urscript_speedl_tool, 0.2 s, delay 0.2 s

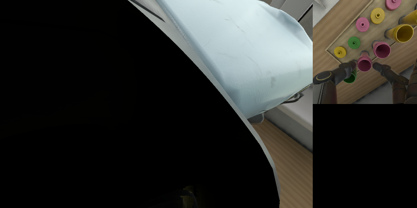R 290 587 211, 0 100 0, 2 0 100, 43, tips 0 -35 176, 30 125 157, 0 31 178, -30 125 157. Base. Camera 689, -2 90 44, 100 2 0

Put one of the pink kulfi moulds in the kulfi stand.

speedl(in_tool([0.000, 0.000, 0.000, 0.00, 0.00, 0.00]), a=5)
rq_move(221)
set_thumb([0.000, 0.013, 0.000])
set_index([0.000, 0.000, 0.000])
set_middle([0.000, -0.009, 0.000])
set_ring([0.000, 0.000, 0.000])
set_base([0.000, 0.000, 0.00])
